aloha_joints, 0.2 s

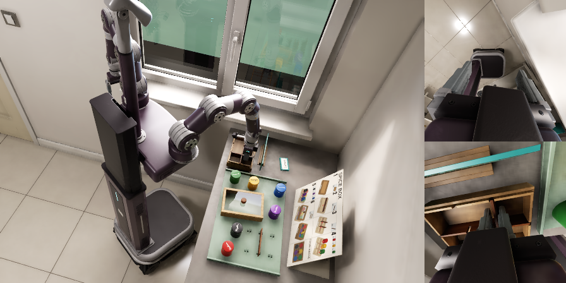R joints 8 54 33 75 0 17 47, 458 -246 32, 0 0 -100, -82 -58 0, 17. L joints 80 10 36 124 1 10 -2, 104 433 196, 0 -1 -100, 98 -20 0, 94. Torso joints 817. Base. Camera -528 -895 1544, 46 43 -77, 76 -65 9
[1.399, 0.181, 0.627, 2.161, 0.011, 0.177, -0.037, 1.00, 0.143, 0.949, 0.580, 1.315, -0.002, 0.301, 0.816, 0.18, 0.817, 0.000, 0.000, 0.000]

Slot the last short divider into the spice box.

[1.400, 0.181, 0.628, 2.161, 0.012, 0.177, -0.038, 1.00, 0.145, 0.898, 0.580, 1.350, -0.002, 0.316, 0.814, 0.18, 0.817, 0.000, 0.000, 0.000]
